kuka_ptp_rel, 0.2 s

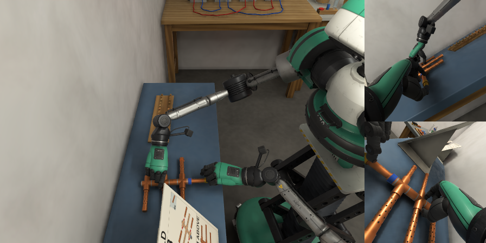R joints 53 23 -46 61 86 -61 -73, 599 -70 21, 17 15 -97, 12 98 18, 12, tips 9 28 123, 15 66 126, 7 45 63, -10 42 56, -22 41 51. L joints 18 30 -63 118 -32 -49 71, 417 -51 35, 46 -31 -83, -81 24 -54, 13, tips 10 -33 121, 15 -78 125, 6 -44 75, -10 -40 66, -21 -39 59. Torso joints 286. Base. Camera 570 479 837, -8 -72 -69, -99 14 -3

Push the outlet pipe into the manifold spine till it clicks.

R: PTP_REL {A1 0.36, A2 0.10, A3 0.03, A4 0.10, A5 0.09, A6 -0.61, A7 0.30}
R: GRIP(29.2)
R: SET_thumb({thumb_x 4.0, thumb_y -10.4, thumb_z 0.5})
R: SET_index({index_x 0.4, index_y 11.9, index_z -0.5})
R: SET_middle({middle_x 0.1, middle_y 0.5, middle_z 5.0})
R: SET_ring({ring_x 0.2, ring_y -1.4, ring_z 4.8})
R: SET_little({little_x -0.5, little_y -1.1, little_z 3.6})
L: PTP_REL {A1 -0.85, A2 2.00, A3 0.38, A4 3.11, A5 0.52, A6 -0.95, A7 -0.47}
L: GRIP(8.0)
L: SET_thumb({thumb_x 0.6, thumb_y 5.7, thumb_z 2.3})
